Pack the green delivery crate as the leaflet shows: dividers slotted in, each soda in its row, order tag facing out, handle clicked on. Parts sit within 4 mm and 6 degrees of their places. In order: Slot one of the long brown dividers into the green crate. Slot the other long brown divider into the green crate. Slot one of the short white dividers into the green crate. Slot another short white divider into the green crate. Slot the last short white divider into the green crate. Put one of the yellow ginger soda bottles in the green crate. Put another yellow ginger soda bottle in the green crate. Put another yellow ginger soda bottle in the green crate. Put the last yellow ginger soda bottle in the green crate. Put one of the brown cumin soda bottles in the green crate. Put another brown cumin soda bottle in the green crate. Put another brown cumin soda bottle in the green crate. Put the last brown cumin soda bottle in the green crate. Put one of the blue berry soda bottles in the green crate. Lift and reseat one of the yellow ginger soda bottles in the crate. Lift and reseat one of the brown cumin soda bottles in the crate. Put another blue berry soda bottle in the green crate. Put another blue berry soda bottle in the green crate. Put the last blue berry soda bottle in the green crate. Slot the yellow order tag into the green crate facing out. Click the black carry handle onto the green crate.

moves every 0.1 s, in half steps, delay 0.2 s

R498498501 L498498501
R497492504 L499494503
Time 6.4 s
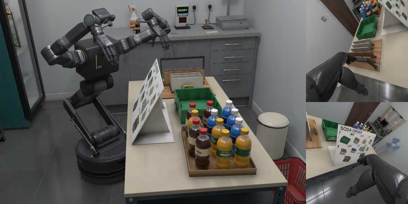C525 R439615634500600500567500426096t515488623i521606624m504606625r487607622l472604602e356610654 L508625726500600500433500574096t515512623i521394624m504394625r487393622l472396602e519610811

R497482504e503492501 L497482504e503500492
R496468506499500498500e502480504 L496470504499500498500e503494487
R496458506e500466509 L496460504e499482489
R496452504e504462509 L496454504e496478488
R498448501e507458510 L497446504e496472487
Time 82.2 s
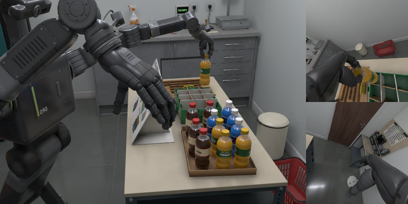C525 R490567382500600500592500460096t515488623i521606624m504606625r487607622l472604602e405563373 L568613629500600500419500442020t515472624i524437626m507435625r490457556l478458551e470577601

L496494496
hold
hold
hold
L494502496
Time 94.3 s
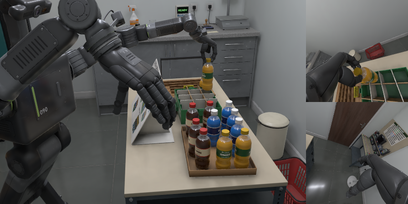C525 R491567382500600500592500460096t515488623i521606624m504606625r487607622l472604602e405563373 L568614612500600500408500461020t515472624i524437625m506436625r489457555l478458551e467578605

hold
L499500498498500501500
L499510498
L499526498
L497540499
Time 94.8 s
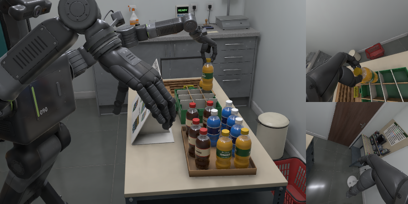C525 R490567382500600500592500460096t515488623i521606624m504606625r487607622l472604602e405563373 L568614611500600500408500461020t515472624i524437625m506436625r489457555l478458551e467578604

L496556500t502486496
L496564500500500500500
L497564499
L497558499
L496546497
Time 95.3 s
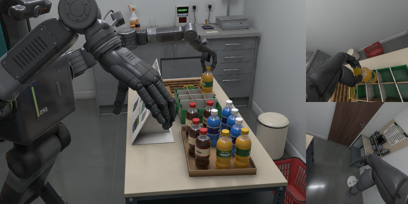C525 R491567382500600500592500460096t515488623i521606624m504606625r487607622l472604602e405563373 L568627611499600500408499461020t515472624i524437625m506436625r489457555l478458551e467582605

L496532497
L496518497
L495508498
hold
L497496499
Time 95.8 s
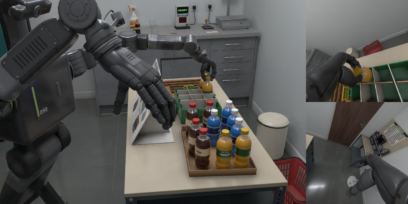C525 R491567382500600500592500460096t515488623i521606624m504606625r487607622l472604602e405563373 L568639611499600500408499461020t515472624i524437625m506436625r489457555l478458551e467585606

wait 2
L497498499t501490498i499506499m500505499
Lt500497499i500502499m500502499
L496496500t500501500i500499500m500499500
L497490499t500501500m500498500
L497466499t500501500i500498500m500498500
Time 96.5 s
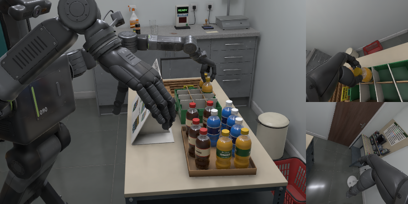C525 R490567382500600500592500460096t515488623i521606624m504606625r487607622l472604602e405563373 L568640611500600500408500461022t515473624i524437625m506436625r489457555l478458551e467586606

L497442490t500502500i500497500m500498500e499480498
L493438459t500505500i500493500m500494500r500501501l500501501
L491446424500502500500t500506500i500491500m500492500r501503503
L489468401500504500500i499494500r500502506l500501504
L490486389500506500500r500501504l502502505
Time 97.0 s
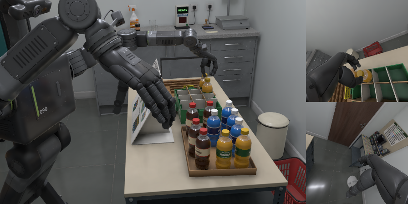C525 R490567382500600500592500460096t515488623i521606624m504606625r487607622l472604602e405563373 L568630606500600499408500461032t515477624i524430626m506430625r490457556l478459551e466583606

L489498387l501501506
L488500385501504502500r500499504e523486475
L488498385500504500500e527478469
L489496383500506500500r500500502l500500502
L489496387r500501501
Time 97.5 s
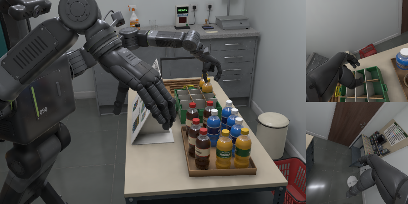C525 R491567382500600500592500460096t515488623i521606624m504606625r487607622l472604602e405563373 L566628577500600500406500465039t515480624i523426626m506426625r490459563l478460558e470580602

L488498385500504500500r500501501
L490498385500504500500l501500500
L490498386500506500500r500501501e535482445
L488498385e536482437
L488496385500504500500r500500501e534486434
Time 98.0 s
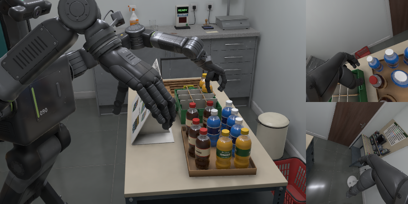C525 R490567382500600500592500460096t515488623i521606624m504606625r487607622l472604602e405563373 L564628546500600500405500469039t515480624i523426626m506426625r490459565l479461559e478576591

L489498387500504500500e531486429
L490496385498506501500
L488498385
L489498387499504498500
L489498387499506498500e521496411
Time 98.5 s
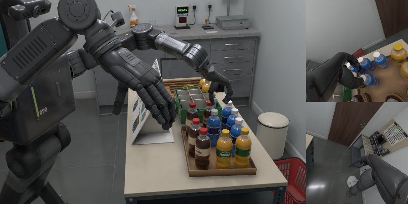C525 R490567382500600500592500460096t515488623i521606624m504606625r487607622l472604602e405563373 L562628515499600500404499473040t515480624i523426626m506426625r490460566l479461559e488572573

L490498389e515496408
L490502394500504500500e511502405
L490506404500504500500e506508414
L493518432499504498500
L495528462
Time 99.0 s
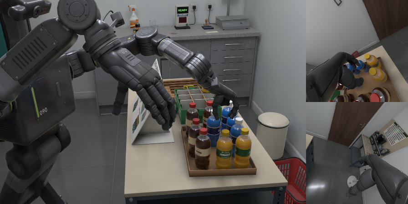C525 R490568381500600500592500460096t515488623i521606624m504606625r487607622l472604602e405563373 L560628486499600500403499477040t515480624i523426626m506426625r490460566l479461559e493571549

L496522488
hold
L499496503500500500500
L498496501
hold
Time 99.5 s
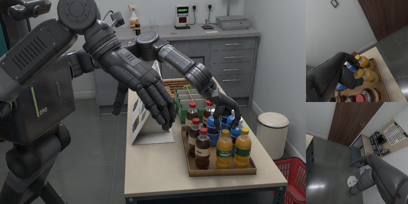C525 R490567381500600500592500460096t515488623i521606624m504606625r487607622l472604602e405563373 L560633478500600500403500478040t515480624i523426626m506426625r490460566l479461559e493574541

hold
hold
L500498504
L501500506
hold
hold
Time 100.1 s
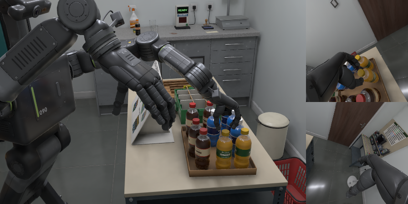C525 R490567381500600500592500460096t515488623i521606624m504606625r487607622l472604602e405563373 L560633478500600500403500478040t515480624i523426626m506426625r490460566l479461559e493574540

hold
L495522503t500495500i500506500m500506500
L494544505t500489500i500512500m500511500
L494538505t500489500i500511500m500512500
L497516504t500496500i500501500m500505500
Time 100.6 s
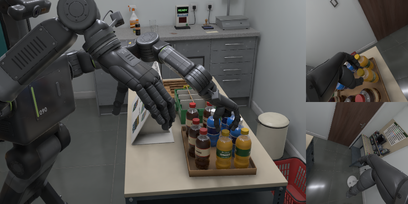C525 R490567381500600500592500460096t515488623i521606624m504606625r487607622l472604602e405563373 L559637479500600500403500478033t515478624i524430626m506429625r490460566l479461559e494575541

Li500503499m500500499
Lt501493498i499506498m500502498r500500498l500500499
L498500501t501489497i499509498m500505498r500500497l500500497
Lt501489497i499507498r500500497
Lt501488497i499508498m500505499r500500497l501499497
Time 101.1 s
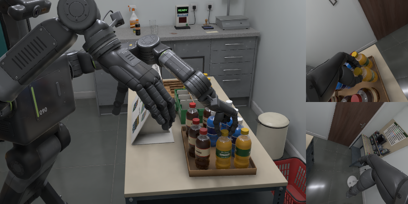C525 R490567381500600500592500460096t515488623i521606624m504606625r487607622l472604602e405563373 L559640479500600500403500478022t515472624i524436626m506435625r490460565l479461559e494578541

Lr500500497
Li499509498r500500497l501499498
Lt502487496m500506498r500500497l500500498
L496496502l500500498
L496476502499500498500r500499497l500500498
L499450503m500505498l500499498e495474503
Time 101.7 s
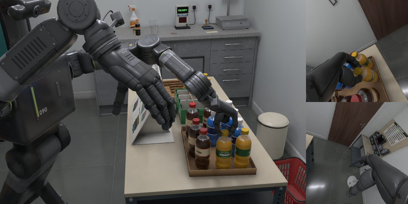C525 R490567381500600500592500460096t515488623i521606624m504606625r487607622l472604602e405563373 L559640479500600500403500478020t515472624i525436626m506436625r490460560l479459554e494578541

L499418503e492462502
L498394501e489454496
L498384501i498509497r500499499e487452493
L498384501e486454489
L498390501e486458485
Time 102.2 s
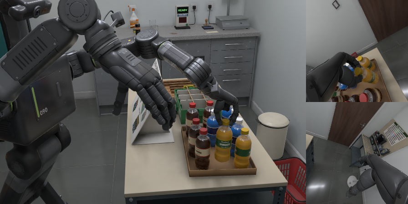C525 R490567382500600500592500460096t515488623i521606624m504606625r487607622l472604602e405563373 L559626479501600500403501478020t515472624i525436626m506436625r490459557l478459552e493571542

L498388505r499499499l500500499e484458486
L499398525e485460501
L502414548
L505446578500498500500
L508476601
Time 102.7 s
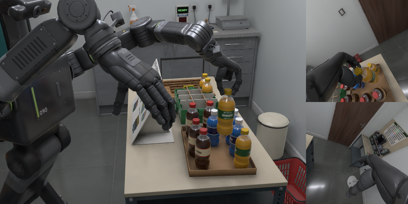C525 R490568381500600500592500460096t515488623i521606624m504606625r487607622l472604602e405563373 L559597481501600500402501478020t515472624i524436626m506437625r490458556l478458551e489559541

L509494612500498500500
L510496614498498501500e489504586
L508496610500498500500e484504580
L506496606500498500500e483510573
L506496606500496500500e483514569
